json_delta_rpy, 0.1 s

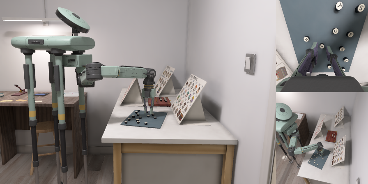R 686 -36 49, 0 0 -100, -100 -1 0, 25. Base. Camera 1022 -1515 462, -26 95 -19, 96 27 1

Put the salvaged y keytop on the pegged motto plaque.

{}
